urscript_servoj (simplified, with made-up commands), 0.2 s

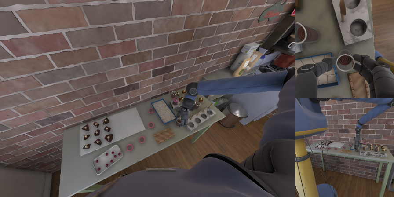R joints 79 64 -112 122 -65 -21 -34, 515 -384 69, 0 -1 -100, -100 2 0, 45, tips 0 -34 176, 15 33 178, -15 34 178. Torso joints 920. Base. Camera 132 -24 883, 64 -12 -76, -19 -98 0
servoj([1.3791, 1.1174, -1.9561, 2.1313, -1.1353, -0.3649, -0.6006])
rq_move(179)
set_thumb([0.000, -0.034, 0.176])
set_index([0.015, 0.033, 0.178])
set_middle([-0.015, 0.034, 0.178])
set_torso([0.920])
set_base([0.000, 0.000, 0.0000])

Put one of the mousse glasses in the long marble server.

rq_move(207)
set_thumb([0.000, -0.023, 0.173])
set_index([0.015, 0.024, 0.176])
set_middle([-0.015, 0.025, 0.176])
set_base([0.000, 0.000, -0.0001])
